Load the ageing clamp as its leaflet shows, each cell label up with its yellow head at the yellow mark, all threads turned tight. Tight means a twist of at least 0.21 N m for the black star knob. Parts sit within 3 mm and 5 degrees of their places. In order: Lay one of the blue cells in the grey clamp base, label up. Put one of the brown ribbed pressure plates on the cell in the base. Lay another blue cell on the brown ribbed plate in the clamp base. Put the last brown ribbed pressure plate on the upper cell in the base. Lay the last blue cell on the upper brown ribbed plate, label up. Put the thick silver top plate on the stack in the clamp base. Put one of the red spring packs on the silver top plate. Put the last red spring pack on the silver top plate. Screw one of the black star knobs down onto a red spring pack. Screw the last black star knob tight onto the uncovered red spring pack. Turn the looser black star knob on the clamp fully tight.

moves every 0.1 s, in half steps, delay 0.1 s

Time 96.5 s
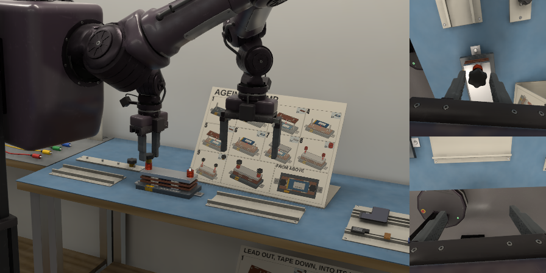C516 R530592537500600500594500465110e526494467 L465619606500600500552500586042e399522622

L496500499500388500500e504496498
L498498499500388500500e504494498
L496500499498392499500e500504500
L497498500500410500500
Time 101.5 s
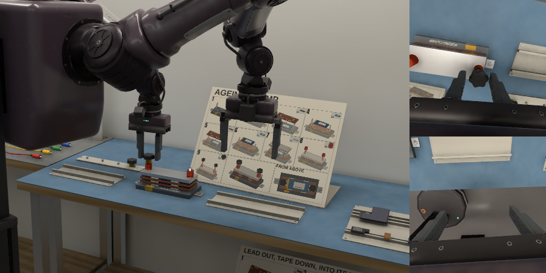C516 R530592537500600500594500465110e526493467 L466619606500600500405500532041e406503614

L496500499498446499500
L497498500500418497500
L497498500500396500500
L497498500500386500500
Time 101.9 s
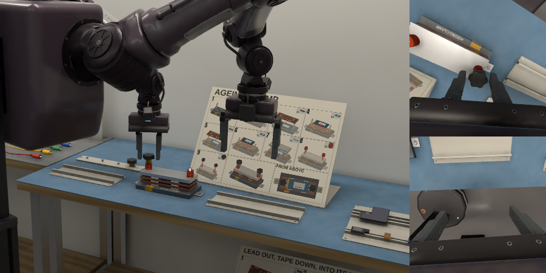C516 R530592537500600500594500465110e526493467 L465619606500600500400500493041e404507616

L498500499500384500500
L498500499500384500500
L497500500500386500500e495526509
L497498500500386500500
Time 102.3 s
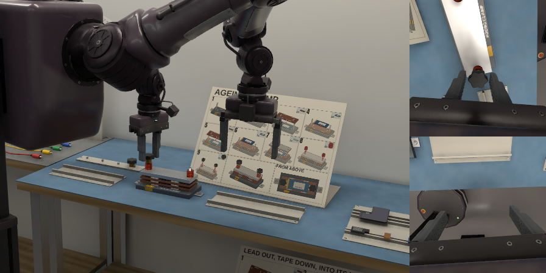C516 R530592537500600500594500465110e526493467 L466619606500600500441500419041e402514620

L497498497500384500500
L496500499500384500500
L497500500500386500500
L497498500500386500500e496524505
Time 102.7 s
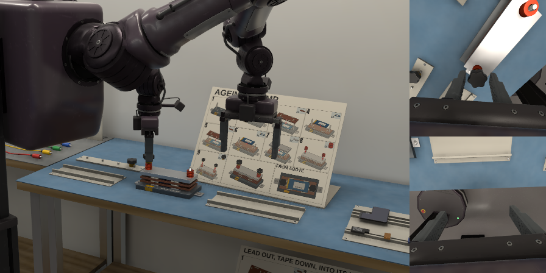C516 R530592537500600500594500465110e526493467 L465619606500600500525500403041e400520622

L497498500500386500500e504502498
L498500499500384500500
L498498499500384500500e504498498
L496500499500386500500
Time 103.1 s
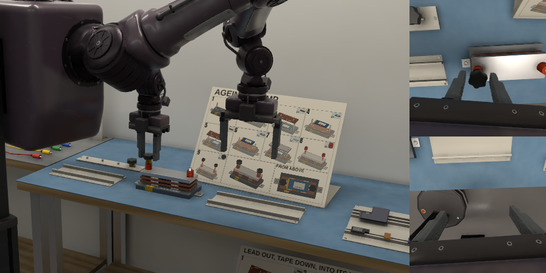C516 R530592537500600500594500465110e526494467 L465619606500600500585500447041e399523623

L498498499500386500500e503502500
L496500499500384500500e504496498
L497498500500384500500e504494498
L497500497500384500500e503502500
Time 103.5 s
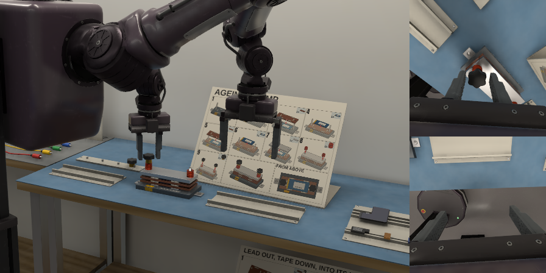C516 R530592537500600500594500465110e526494467 L465619606500600500591500542041e399522622

L498498499500384500500e503502500
L497498500500386500500e504500498
L497498500500386500500e503504500
L497500497500386500500e503502500
